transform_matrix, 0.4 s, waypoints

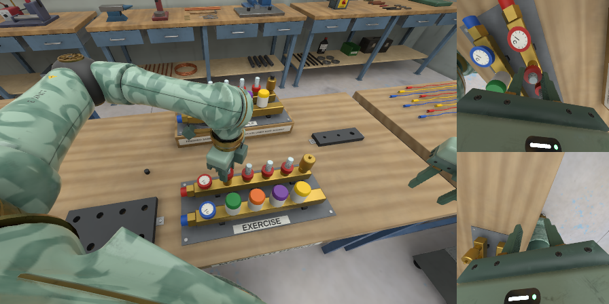R 487 -314 1023, 0 0 -100, -42 -91 0, 45. L 371 140 988, 1 1 -100, 100 -2 1, 34. Base. Head 24 50. Camera 132 31 1381, 59 26 -77, 40 -92 0
right matrix: 0.908 -0.419 0.001 0.487 -0.419 -0.908 0.003 -0.314 -0.001 -0.003 -1.000 1.023; gripper: 0.045
left matrix: 0.021 1.000 0.011 0.371 1.000 -0.021 0.011 0.140 0.012 0.011 -1.000 0.988; gripper: 0.034
base: 0.000 0.000 0.000
head: 0.413 0.871

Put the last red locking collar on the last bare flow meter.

right matrix: 0.908 -0.419 0.000 0.487 -0.419 -0.908 0.003 -0.314 -0.001 -0.003 -1.000 1.023
left matrix: 0.029 1.000 0.012 0.372 1.000 -0.029 0.012 0.139 0.012 0.011 -1.000 0.967; gripper: 0.049
